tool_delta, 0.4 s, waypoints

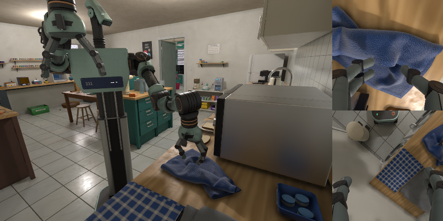R -257 17 465, 0 100 0, 98 0 21, 126, tips 0 -75 146, 12 74 147, -12 74 147. L 90 363 557, 8 99 10, -88 2 47, 46, tips 0 32 145, 12 -31 147, -12 -31 147. Camera 1347, -1 29 96, 100 3 0

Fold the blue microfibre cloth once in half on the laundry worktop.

R501500500500500500500 L503514520500494514501t500500500i500500500m500500500
